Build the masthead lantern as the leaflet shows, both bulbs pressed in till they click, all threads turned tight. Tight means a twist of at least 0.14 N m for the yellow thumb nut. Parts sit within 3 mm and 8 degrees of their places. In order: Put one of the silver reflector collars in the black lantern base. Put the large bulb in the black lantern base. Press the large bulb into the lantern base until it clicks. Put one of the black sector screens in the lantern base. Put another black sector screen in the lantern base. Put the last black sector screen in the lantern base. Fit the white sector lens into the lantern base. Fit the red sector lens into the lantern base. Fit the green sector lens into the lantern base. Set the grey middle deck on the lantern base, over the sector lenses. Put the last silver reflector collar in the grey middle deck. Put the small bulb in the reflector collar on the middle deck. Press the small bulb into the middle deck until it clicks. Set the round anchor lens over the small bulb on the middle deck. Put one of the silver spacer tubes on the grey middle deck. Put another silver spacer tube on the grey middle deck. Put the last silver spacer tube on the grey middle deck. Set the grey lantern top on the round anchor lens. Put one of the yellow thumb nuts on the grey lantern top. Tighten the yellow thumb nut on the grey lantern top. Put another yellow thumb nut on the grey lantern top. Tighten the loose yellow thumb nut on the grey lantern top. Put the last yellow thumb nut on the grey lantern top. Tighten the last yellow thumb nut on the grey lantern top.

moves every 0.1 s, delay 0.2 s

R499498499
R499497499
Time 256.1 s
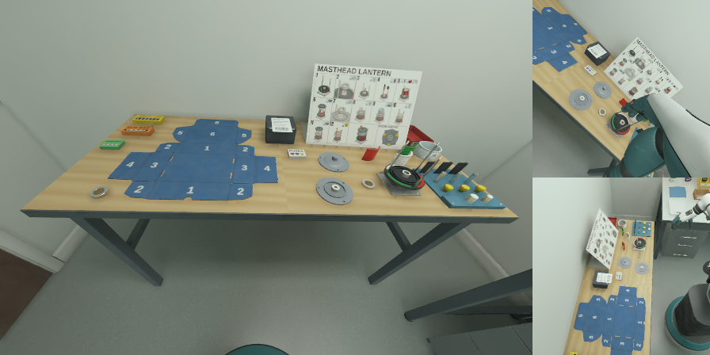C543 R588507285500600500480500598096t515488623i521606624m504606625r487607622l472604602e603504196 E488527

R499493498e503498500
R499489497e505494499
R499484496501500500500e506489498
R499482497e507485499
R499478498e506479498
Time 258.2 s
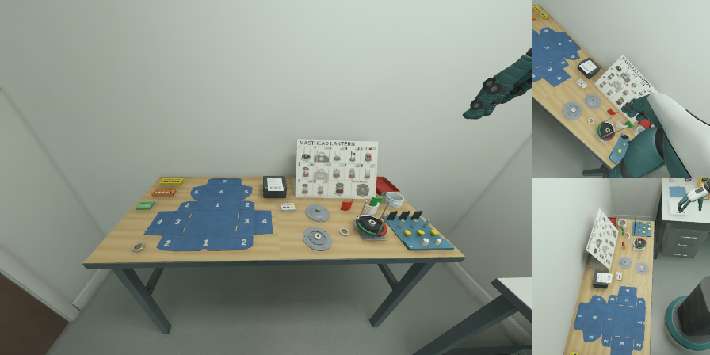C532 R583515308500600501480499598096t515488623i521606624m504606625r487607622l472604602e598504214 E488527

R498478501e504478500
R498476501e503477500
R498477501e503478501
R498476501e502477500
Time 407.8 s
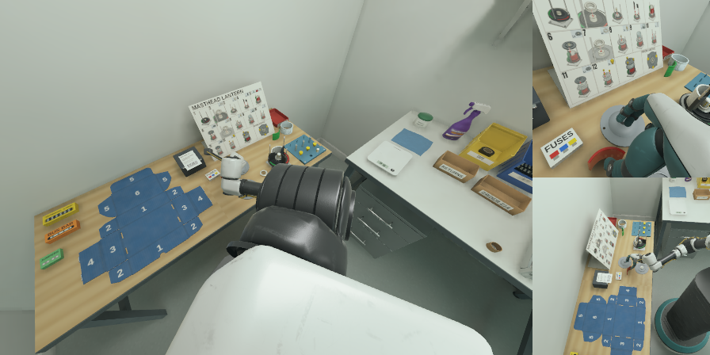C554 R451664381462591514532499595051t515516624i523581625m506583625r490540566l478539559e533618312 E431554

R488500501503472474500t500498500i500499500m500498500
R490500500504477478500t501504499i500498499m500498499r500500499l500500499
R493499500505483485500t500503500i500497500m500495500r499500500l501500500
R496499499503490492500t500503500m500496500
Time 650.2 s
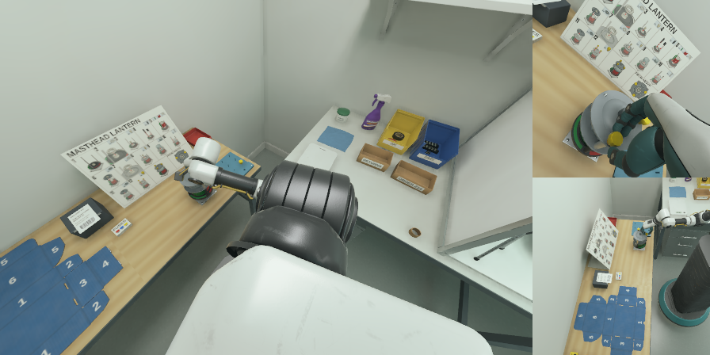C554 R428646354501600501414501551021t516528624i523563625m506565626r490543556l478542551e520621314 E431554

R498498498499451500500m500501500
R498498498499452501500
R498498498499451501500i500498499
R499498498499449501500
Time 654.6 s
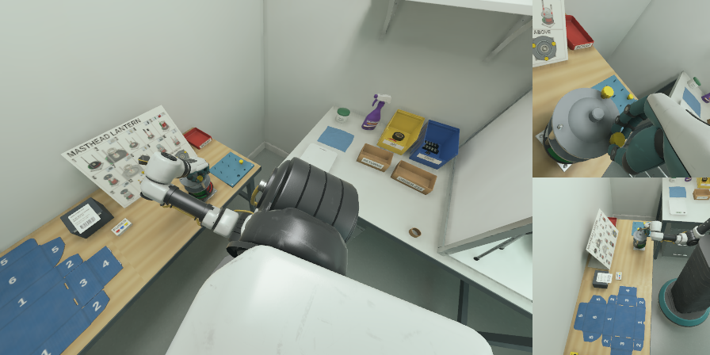C554 R429646354500600500522500598016t517531624i525561625m506562625r490543556l478542551e484628290 E431554

R500498500500441500500m500501500
R499498500500441500500
R498498499500442500500
R498498498499443501500
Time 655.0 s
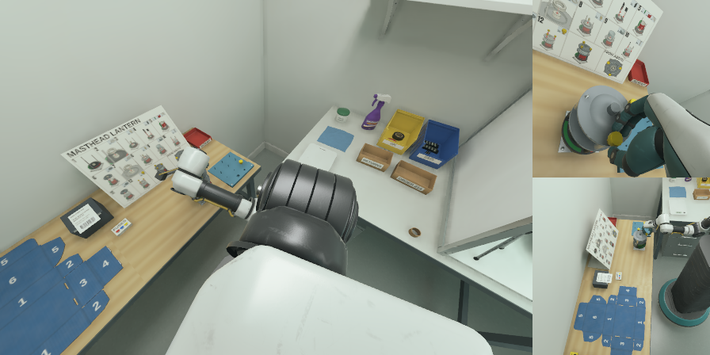C554 R429646354501600500445500583021t516529624i525564625m507565625r490543556l478542551e506629300 E431554

R498498498499446501500
R498498498499450501500
R498498499499451500500
R498498500499452500500
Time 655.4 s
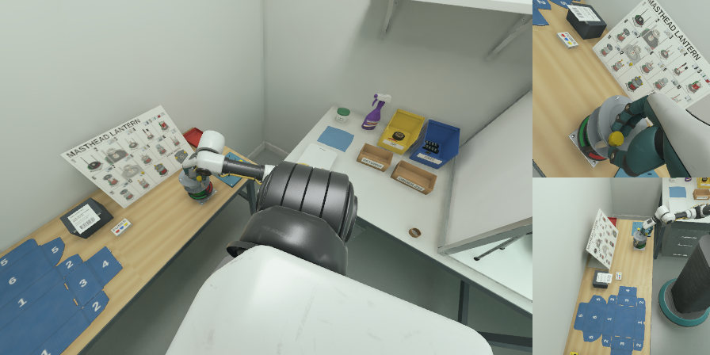C554 R428646354501600501402500522021t515529624i525564625m507565625r490543556l478542551e526613323 E431554

R498498500499452500500i500501500r500498503l501498502
R498498499499450500500t500499500i499501500r500497504l500499502
R499498497499447500500m500501500r500497504l501497503
R500498496499456501500i499501501m500501501r500499505l500499505
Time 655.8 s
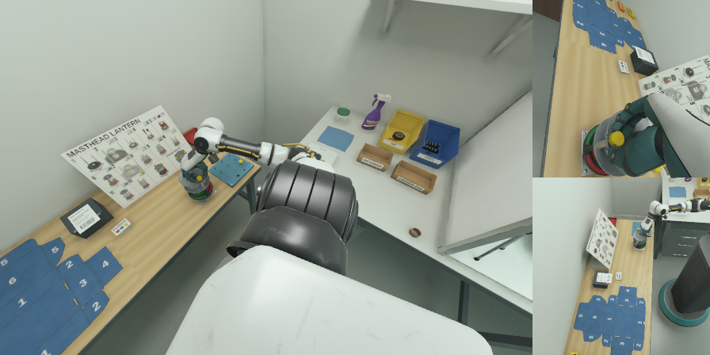C554 R428646354501600501410501457021t515529624i525564625m507565625r490542558l478541552e523603334 E431554

R500498497499475500500r500500504l500500504
Rl500500503
R501498499r500500502
Rr500500502l501500501
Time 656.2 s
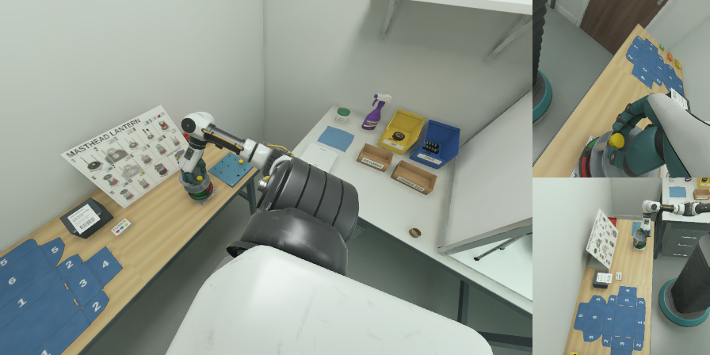C554 R428646353500600500440500420023t515527624i524566626m507566625r490540563l478539557e508606333 E431554

R500498499500501500500t500504501i500494500m500495500r500500502l501500502
R500498499500503500500
R500498499501508500500t499502500i500495499m500494499
R501499498501523500500t501515495i499493497m499494497r500500499l500500499
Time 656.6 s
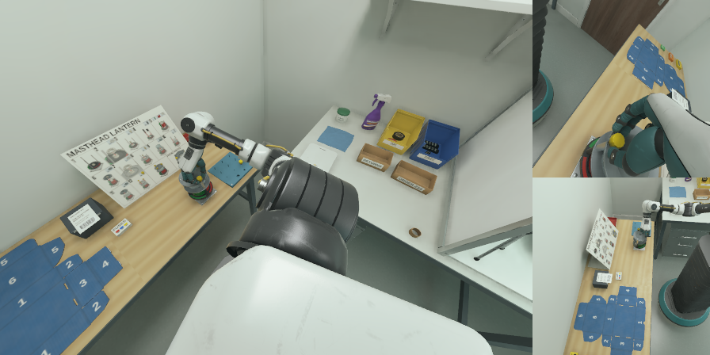C554 R428645353500600500440500420019t516529625i524562626m507563626r490540565l479539559e507606333 E431554

R502499497500537500500t504534484i497484493m499486492r500500497l500500498
R501499497500545501500t508548471i496477488m498479487l501500497
R500498497500547501500t510548470i496476488m499476486r500500497
R499498497501547501500t512547470i496476488r500500497l501501497
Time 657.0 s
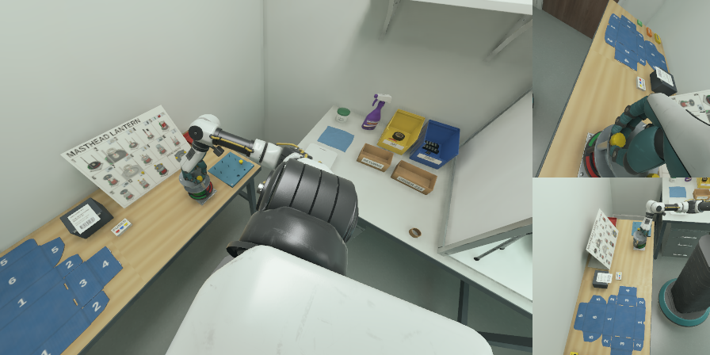C554 R429646353501600500416501446013t512533623i524559625m506561625r490540564l479539558e517604334 E431554

R498498498501547500500t515546471m497474485r500500497
R497497500500547500500t517542474i497480490m499476486r500500497l500500498
R498497500500548500500t517538479i497484493m500480490r500501497l500500498
R498497500501548500500t518533484i496489495m499482492l500500498
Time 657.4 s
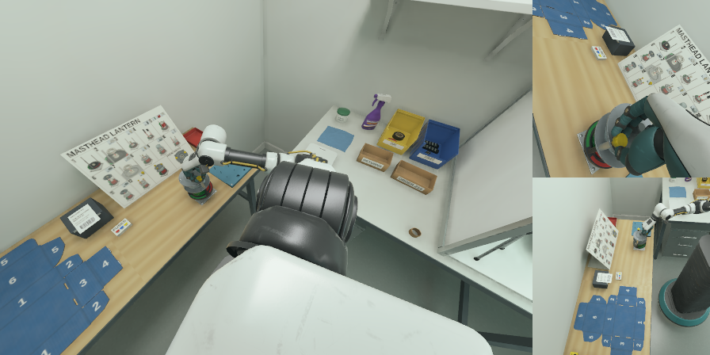C554 R428646352500600500400500507010t506534622i523556624m506562625r490540560l479540555e528606330 E431554

R498497500501549500500t518527488i496492497m497484493r500501498l500501498
R499497500500548499500t519524491i497492497m496485494r500501498
R499498501500546499500t520521492i498493497m497485493l500501499
R499498500500536499500t519520492r500501499l500501499
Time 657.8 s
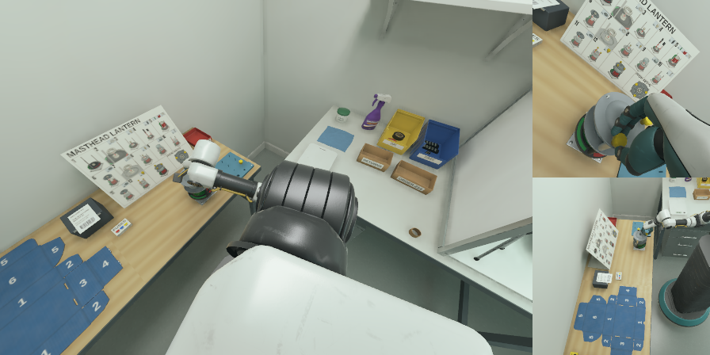C554 R428646353499600500425499566011t507534622i524557624m507563625r490541557l479540552e519622312 E431554

R500498500501525499500t518520492i498493497m499486494r499501499
R501498500501519499500t517528488i498490496m500483492r499502499
R503498500501517498500t498531483i497486493m500480490
R503498498500516499500t496529481i497482491m499478488
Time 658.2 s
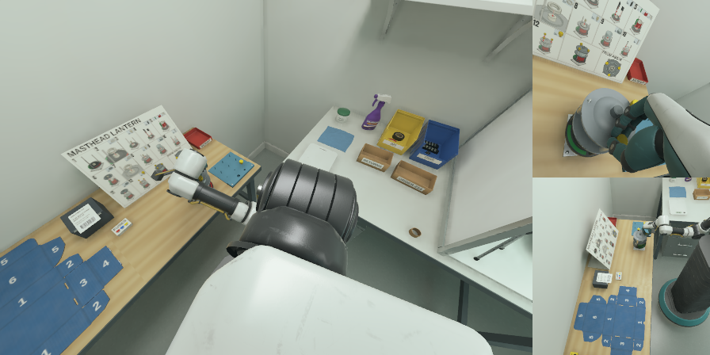C554 R428646353499600500461499592000t525543620i523554623m505562625r490542556l478541551e505630297 E431554

R503498497500518499500t496526483i497480490m499478488
R504498496499528499500t496521487i499479491m498480489
R504498496499537499500t496518490i499481492m497482491
R504499495499533499500t494512494i499483494m499485493
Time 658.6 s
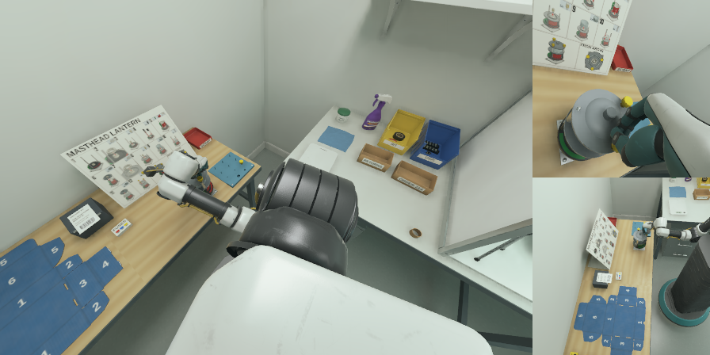C554 R427645353499600501485499599000t525552617i521557624m507558624r490543556l478542551e497630292 E431554

R504499494500524499500t494506498i502487496m497488495
R504500494499518499500t493500501i502491498m497491497
R505500494499516499500t492496502i501493498m498492497
R505501494499515498500t491493503i499494498m499493497
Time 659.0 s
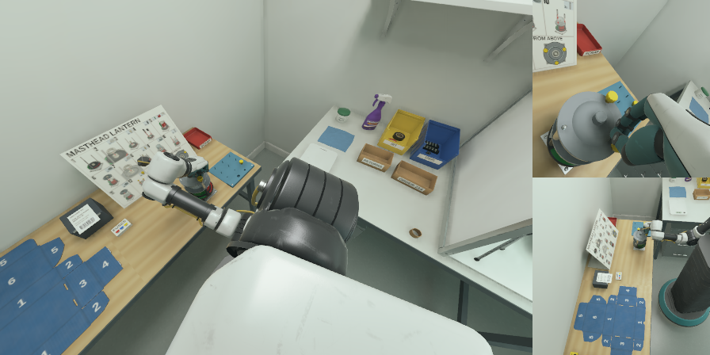C554 R428645354499600502525499597000t525550619i523557625m507560626r490543556l478542551e486628289 E431554

R504501494499515498500t490492503i499495498m499494497
R503502494498510499500t489491504i500496499m500495498r500500501
R503502494498504499500t489490504i500497499m500496498r500499502l501500502
Rt489489504r500499503l501499503
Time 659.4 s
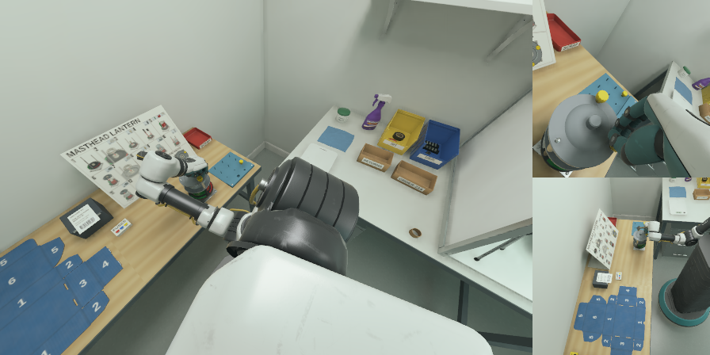C554 R428645354499600502545498590000t526548619i523557626m506560626r490543556l478542551e481627290 E431554

Ri500497499m500496499r500499503
Rt489488504i500498499r500499503l500499503
R501498498500500500500r500499503
Rl500499502
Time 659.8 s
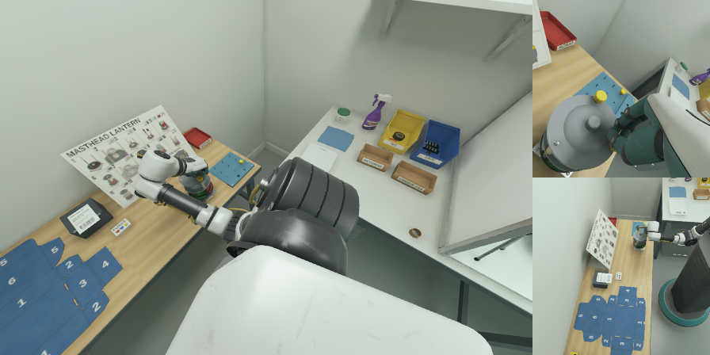C554 R428644354499600502546499589000t527548620i524557626m507560626r490542559l479540554e480626290 E431554

hold
Rr500500501l501500501
hold
R501498499500500500500
hold
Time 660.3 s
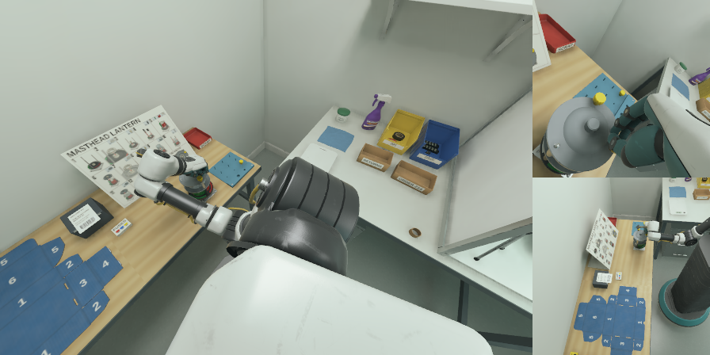C554 R428644355498600503547498588000t524544621i524556625m507560626r490541562l479540557e480626291 E431554

R501499498
R501500497
hold
R501498499500500500500
hold
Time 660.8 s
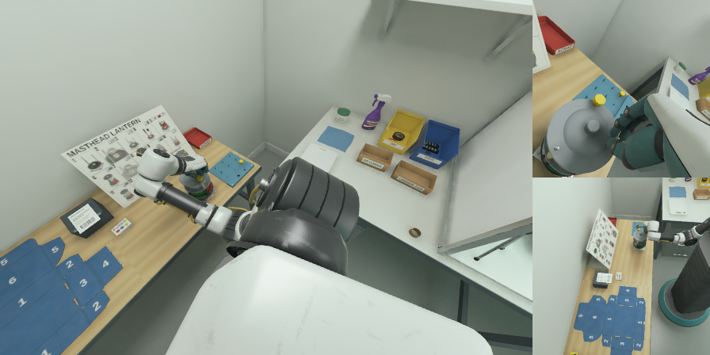C554 R428643355498600504548498588004t521538623i524555625m507559626r490541563l479540557e479626291 E431554

hold
hold
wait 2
R503505495498495498500m500500499
R504509492496489497500t496498500i500503500m500503499r500499501l500500501
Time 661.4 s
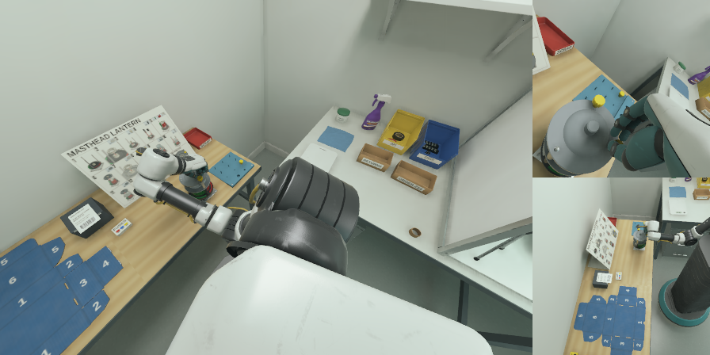C554 R427643356498600504548497588006t519536624i524555625m507557626r490541563l479540557e479626292 E431554

R505509492496473497500t496494501i500508501m500506500r500499503l500500502
R506508495498456498500t495490501i500510500m500506500
R506506497499446498500t493488502m500505501r500500502
R506505498500444498500t490486502i500503500l500499501
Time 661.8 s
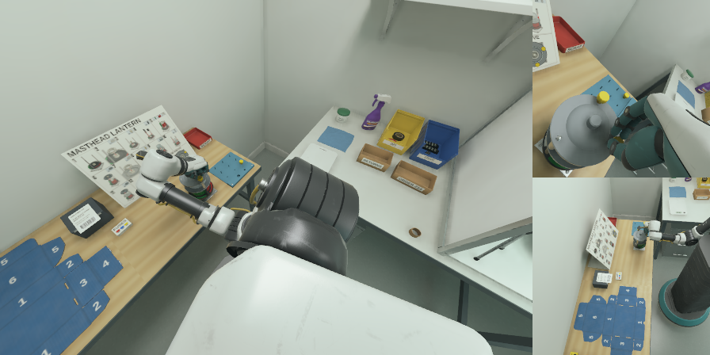C554 R428644355499600501533499594007t521538623i524559625m507561625r490540564l479540558e483627291 E431554

R505505498500444498500t486484503
R504504498500444499500t484485502
R500499499500445500500t493496500
R499498498500445500500t502503500
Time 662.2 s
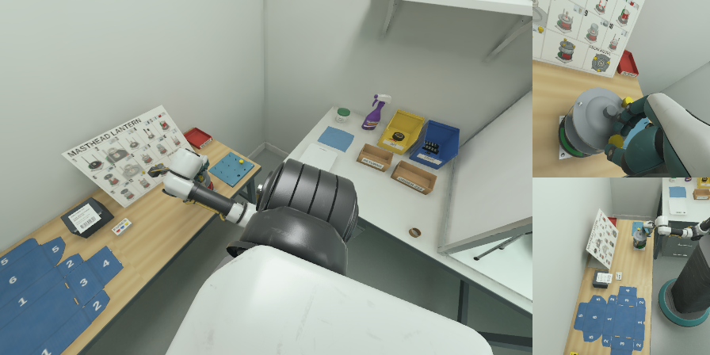C554 R429645354501600500461500592024t517527624i524566625m507566625r490540566l478539559e504629298 E431554

R498498497499444500500t505505500
R498498495499447501500t504505500
R498498496499465501500t502503500
R499498497499485501500
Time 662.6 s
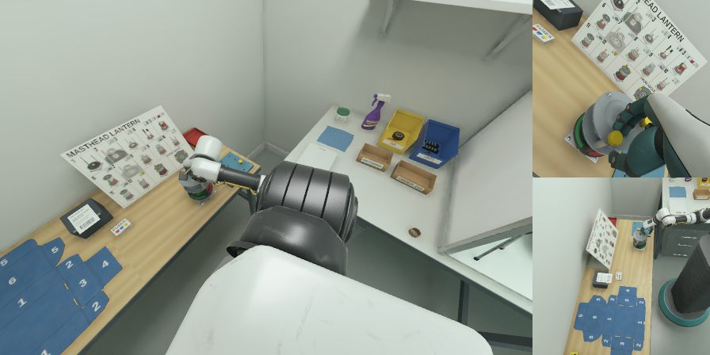C554 R428646354501600501409501541026t513525625i524566625m507566626r490540566l478539559e524616320 E431554

hold
hold
hold
hold
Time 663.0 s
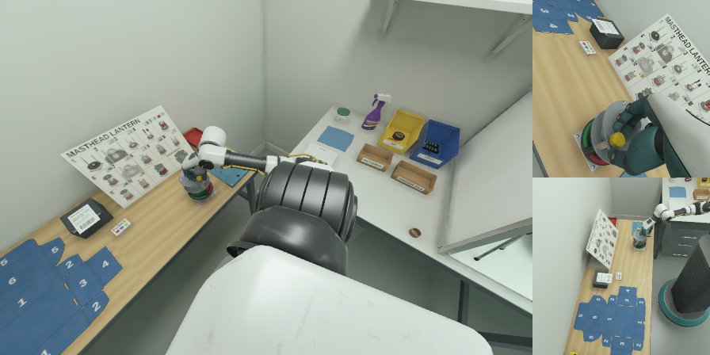C554 R428645353500600500401500511023t514528625i524566625m507566626r490540566l478539559e528608328 E431554

R499499500
hold
R498499499
hold
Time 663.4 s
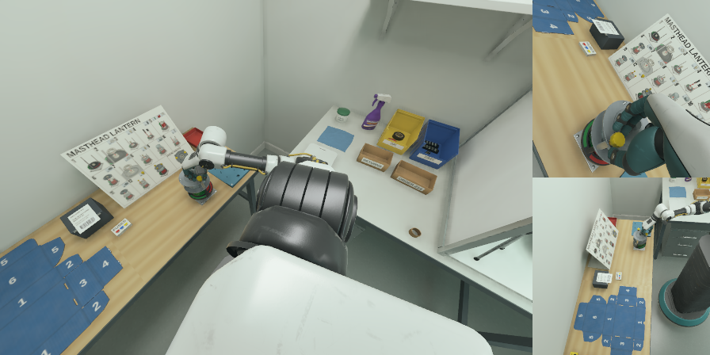C554 R428645353500600500401500511023t515528625i524566625m507566626r490540566l478539559e528607329 E431554

hold
hold
R500499499500503500500t500506500i500495500m500494500
R500499499500508500500
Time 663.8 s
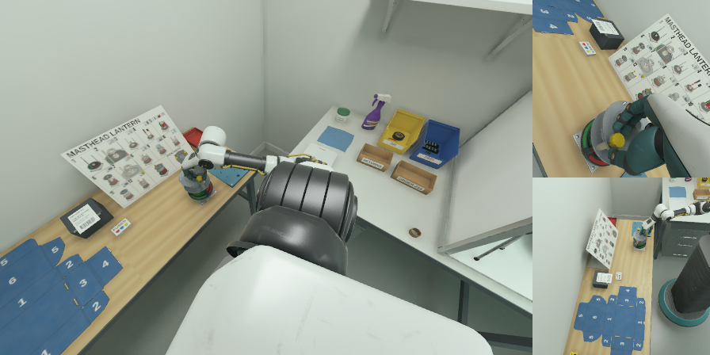C554 R428646353500600500401500511023t515528625i524566625m507566626r490540566l478539559e528608328 E431554

R499499498500522500500t500501500i500495500m500494500
R498499497501535500500t501511497i499497499m499496498
R498499497501544500500t504530488i498488495m499487493r500500498l501501498
R498499498500546500500t508543477i497482492m498480489r500500497
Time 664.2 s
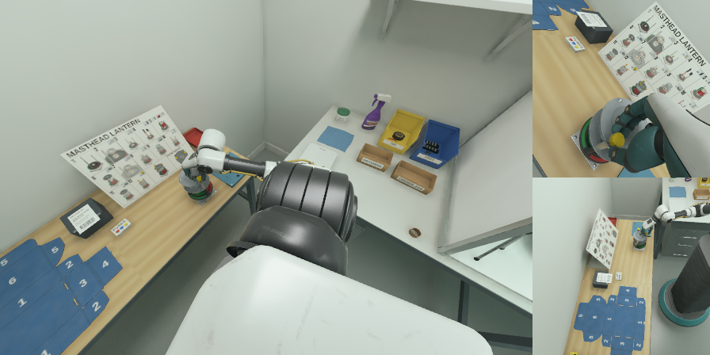C554 R428646353500600500405500531017t514530625i524561625m507562626r490540566l478539559e527611325 E431554

R498498499500545500500m499480489r500500497l501501497
R497498500501545499500t513541478i496483492m502480489r500500497
R497498501501546499500t514539479i495482492r500500497l500500498
R497497500500546499500t515536482i495484493m501482491r500500497l500500498
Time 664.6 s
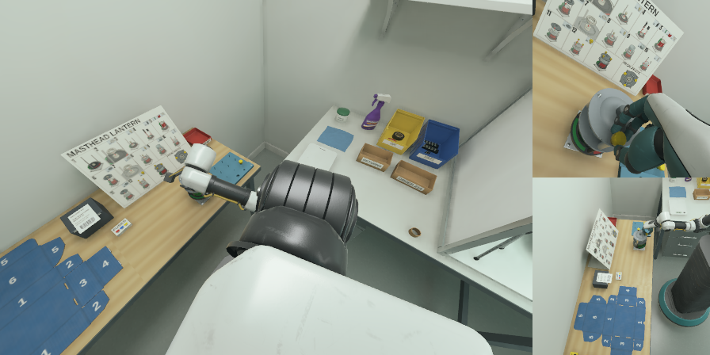C554 R428646353500600500440500580009t508535623i525559624m505560625r490540563l479540557e513626306 E431554

R498497501501546500500t518532485i497486495m505486493r500500497l500500498
R499497502501544500500t521526489i497489496m504487494r500501497l500501498
R500497501501535499500t523520492i497493497m501488495r500501497l500501498
R500497500500525499500t523514496i497497498m502490496l500501498
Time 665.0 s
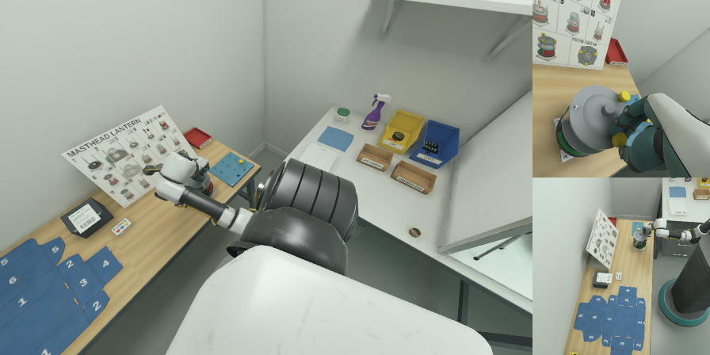C554 R428646353499600500497500600004t501539621i525555623m504561625r490540559l479540554e495630292 E431554

R500497499500518500500t521509499i497497499m501493498r500501498l500501498
R500497499500516500500t519506500i497498499m500495498
R500498498500497500500t518505500i498498499m500495498r499501499
Rt512506499i499497499m500498499r499502499
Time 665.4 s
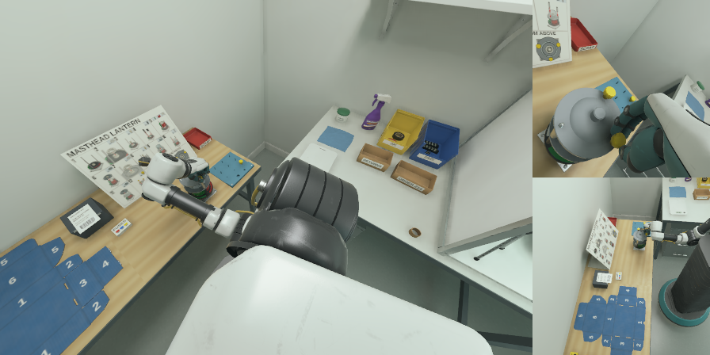C554 R428646354500600501530499596007t503538622i524559625m506559625r490541556l478542551e485628290 E431554

R496498499500493500500
hold
hold
R495498499500497500500t507503500i499497499
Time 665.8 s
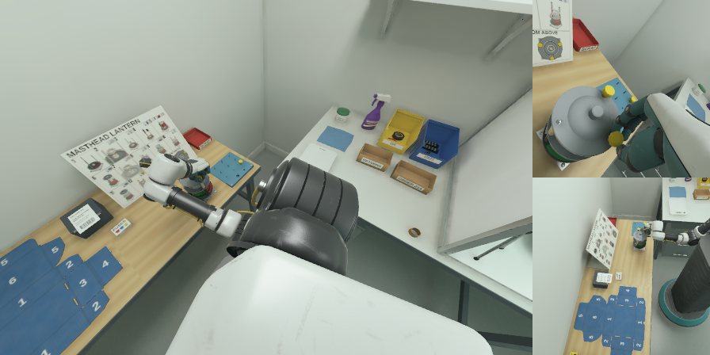C554 R428646353500600501524499597007t506538622i524562625m506558624r490543555l478542551e485628290 E431554

R495497499499491500500t502501500i500499500m500499500
R496497500499472500500t500498500i500502500m500502500
R497498501499453501500t501496500i500503500m500504500
R498498500500442501500t502496500i500504500m500504500
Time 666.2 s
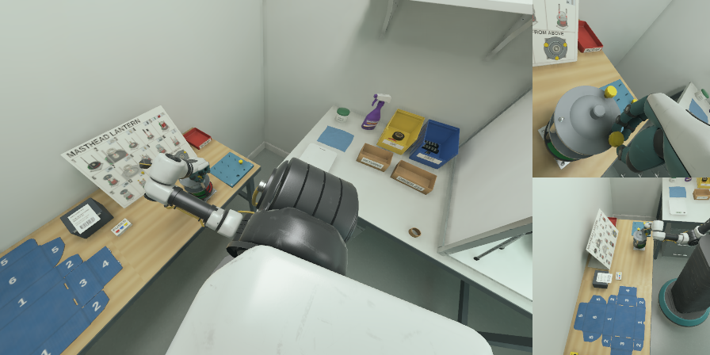C554 R428646353501600500516500599009t504537622i524562625m506559624r490543555l478542551e486629290 E431554

R498498498500444501500t502498500i500502500
R498498498500463500500m500501500
R499498498500483500500
hold
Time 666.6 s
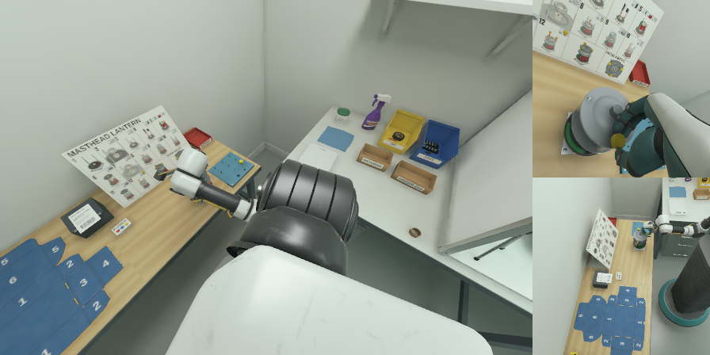C554 R428646354500600500447500585019t505531623i524566625m506563625r490543555l478542551e505629299 E431554

Rt501502500
hold
R499498500500502500500t510498502i500495500m501497501r501497511l501497509
R499499500500504500500
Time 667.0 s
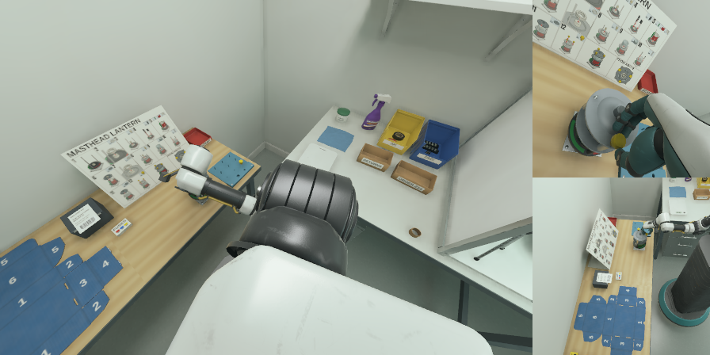C554 R428646353500600500441500581019t505531623i524566625m506563624r490543555l478542551e510628302 E431554

R499499499500508500500i500495500
R499499499500513500500t504518495i499494498m499495497r500500501l500500501
R500499499500517500500t503528490i498491496m499490495r500500497l501500497
R500499499500519500500t502525491m499491495
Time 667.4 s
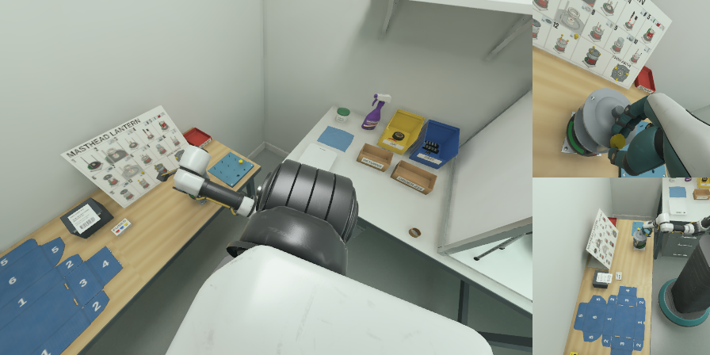C554 R427646353500600500447500585018t514528625i524560625m507561626r491540566l479539560e508628301 E431554

R499498499501520500500t503527489i498492496m499488494r500500497
R500498500501519500500t505531486i498489495m499484492r499500497l501500497
R500498500500518500500t507535484i498488495m500482491
R500498500500518499500t509538480i497486494m500479489r500500497l500500498
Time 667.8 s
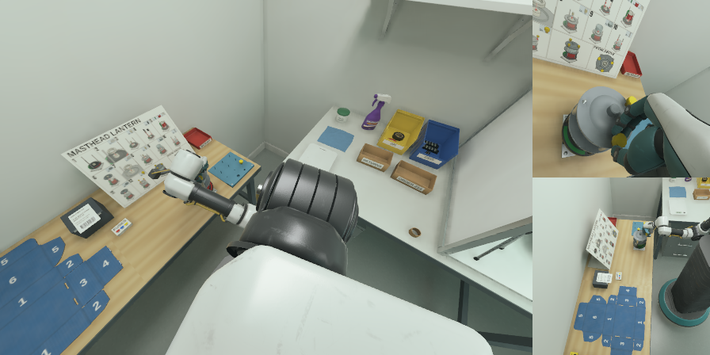C554 R428646353500600500471500596013t511533623i523558624m505562625r491540562l479539556e501630295 E431554

R500498500500517499500t510541477i497485493m499478488r500501497l500500498
R501498500500516500500t511539479i497487494
R502497500500516500500t513536482i498489495m500479489r500501498l500501498
R502497500500516500500t513533484i498491496m503481490r500501498
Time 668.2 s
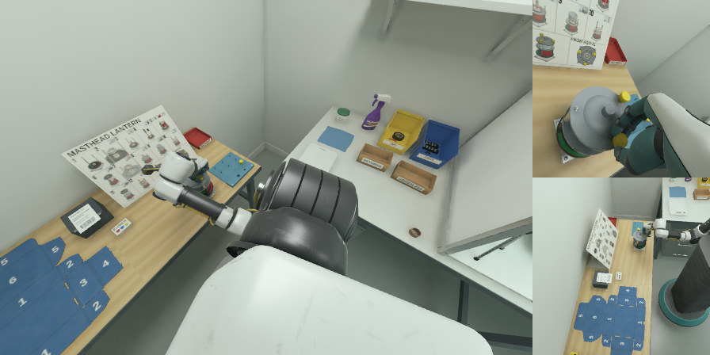C554 R427646353500600500494500600010t507534623i523555623m503562625r490540559l479539553e494630292 E431554

R502497500500514499500t513530487i498492497m503482491l500501499
R502497500500510500500t514527489i498494498m500485494r499501499l500501499
R501497499501507500500t513524491i498495498m497487494r499501499
R501498499501505500500t514521493i498496499m497488495r500501499l500501499
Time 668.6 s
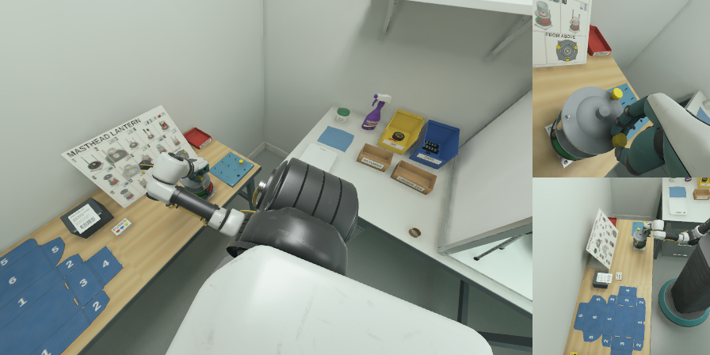C554 R428646353500600499513501599011t506534623i524556623m509563625r490541557l479540552e488629290 E431554

R501498499500505499500t514519494i498497499m498489495r500501499
R501498500500505500500t515518494m499486494l500501500
R501498499500499500500
Rt516519494i499497499
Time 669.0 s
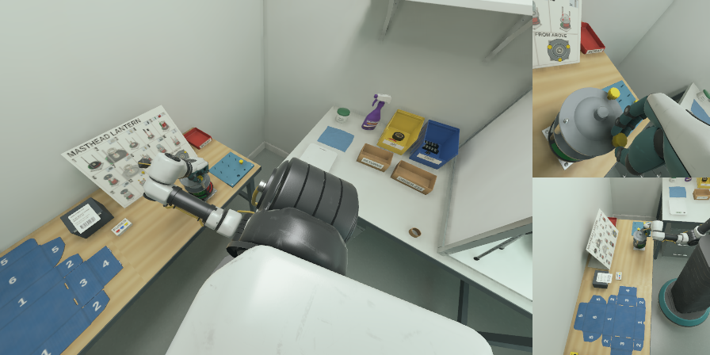C554 R428646354500600500520500598011t506534623i523557624m506563625r490543556l478541551e486628290 E431554

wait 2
Rt516519493
R500496499t512514496i499497499m499490496
R500487499t503504500i500499500m500497499
R502478502500500500500t500499500i500501500m500501500
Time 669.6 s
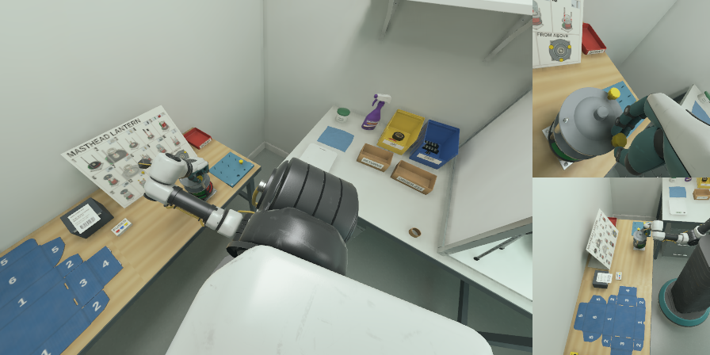C554 R428646354500600500518500598012t507533623i524557624m507563625r490543556l478542551e487629290 E431554

R508475511501498501500t499497500i500503500m500503500
R516484522500494500500t499493500i500507500m500507500r500500501l500500501
R525498535500491500500t503492501i500509501m500505500r500499504l501498504
R531507545500489500500t505495501i500507501r500497505l500499503
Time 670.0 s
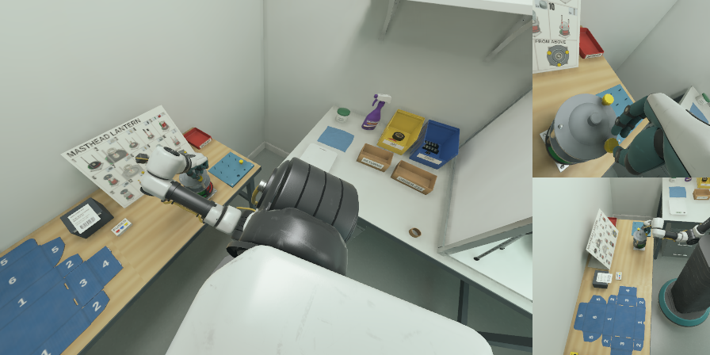C554 R429640356499600501517499599014t508532623i524559624m507564625r490543556l478542551e486628293 E431554

R535512550500487500500t505498501i500504501m499501500r500498506l501498505
R534514550500487500500t504499500i500502500r500500504l500500503
R534516549500487500500r500500504l500500503
R533519549500487500500i500501500r500500502l500500502
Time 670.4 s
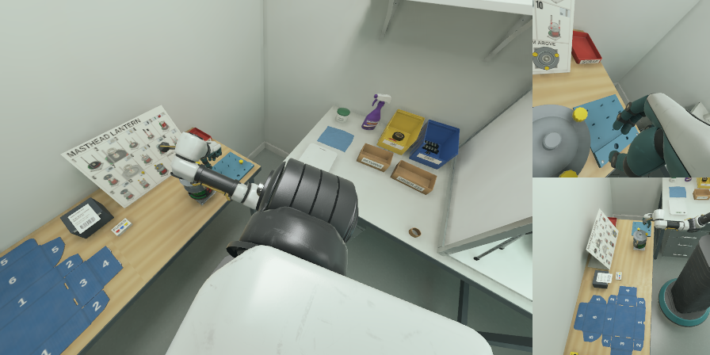C554 R440642372500600500502500600029t512525624i524568625m507569625r490540561l478540555e507623313 E431554

R532523548500488500500r500500502
R530529546500489500500l501500501
R526536540501490500500r500500501l501500501
R521540532501492501500
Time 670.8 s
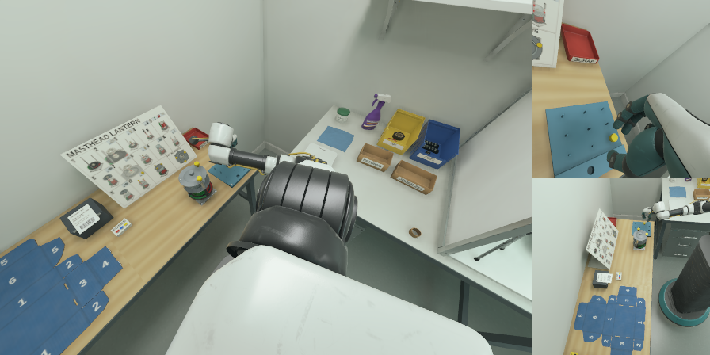C554 R453650392500600500484500599030t515524624i524569625m506570625r490540565l478540558e529605330 E431554

R513538520501495501500l500499501
R506530509
R501517501
R500506499
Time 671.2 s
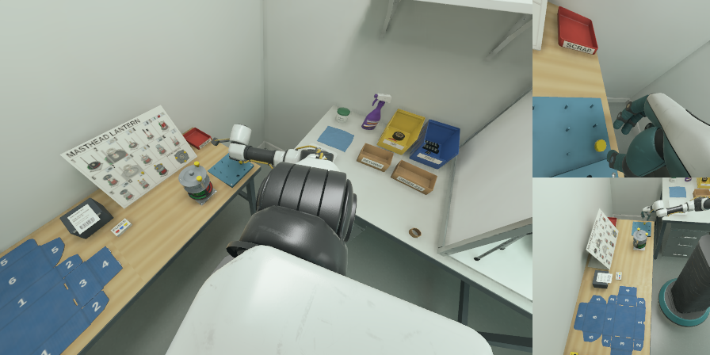C554 R461665405499600500474500596030t515524624i524569625m506570625r490540566l479539559e531603331 E431554

hold
hold
R500500499
R499510499500499499500
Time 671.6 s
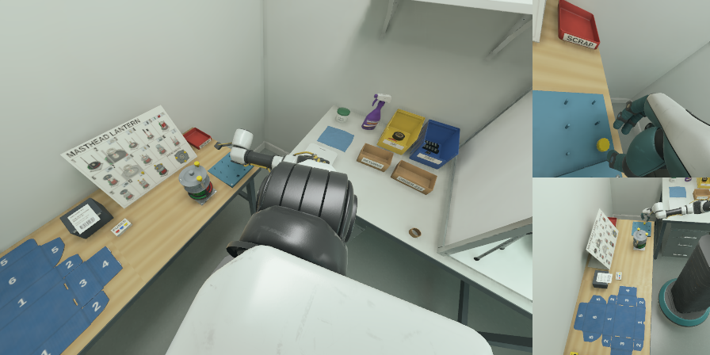C554 R462670406499600500473500596030t515524624i524569625m506570625r490540566l478539560e529606329 E431554

R498520499
R498527499
R499525499
R499516499
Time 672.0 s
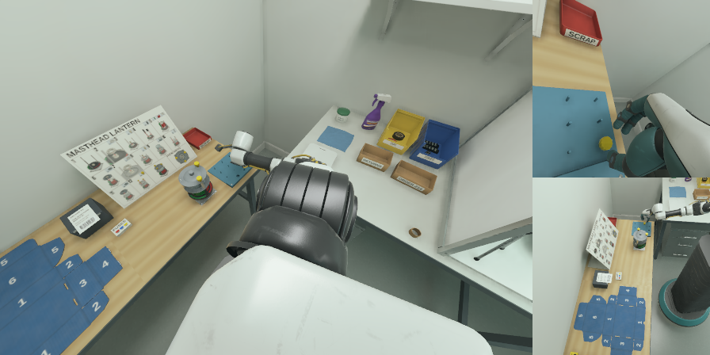C554 R462674406500600500472500596030t515524624i524569625m506570625r490540566l478539560e526609327 E431554

hold
hold
hold
hold
